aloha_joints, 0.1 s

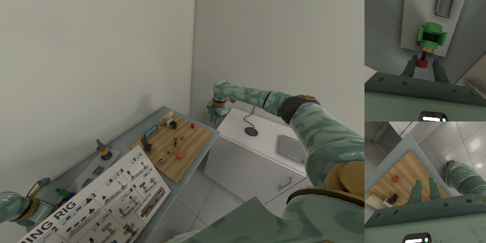R joints 74 55 -81 72 112 -98 132, 510 -421 1050, 0 0 -100, -100 -9 -1, 20. L joints 42 58 -66 82 88 -67 0, 444 392 896, 14 -11 -98, -64 -77 -1, 40. Torso joints 482. Base. Camera 105 -33 1526, 68 -31 -67, -41 -91 0
[0.728, 1.007, -1.152, 1.426, 1.539, -1.167, 0.000, 0.37, 1.291, 0.956, -1.406, 1.265, 1.948, -1.704, 2.305, 0.18, 0.482, 0.000, 0.000, 0.000]

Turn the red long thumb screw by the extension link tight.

[0.756, 1.010, -1.137, 1.396, 1.587, -1.205, -0.035, 0.36, 1.291, 0.953, -1.406, 1.260, 1.947, -1.704, 2.305, 0.18, 0.482, 0.000, 0.000, 0.000]
